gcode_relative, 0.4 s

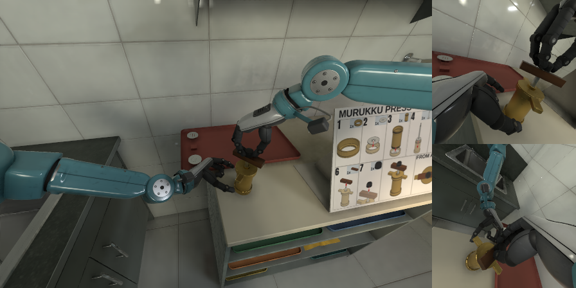R 473 -157 169, 0 -1 -100, 47 88 -1, 16, tips 16 30 124, 24 61 125, 6 62 125. L 484 -115 56, -22 -88 -42, -97 24 -1, 52, tips 15 -1 124, 15 -93 125, 6 -43 74. Base. Head -10 40. Camera 184 -15 454, 75 -13 -64, -17 -98 0

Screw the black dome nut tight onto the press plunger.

T1 G91 G1 X-0.1 Y-1.9 Z0.1 A-0.4 B0.4 C45.5 S1.7
T2 G91 G1 X0.0 Y0.0 Z0.0 A0.0 B0.0 C0.0 S52.2
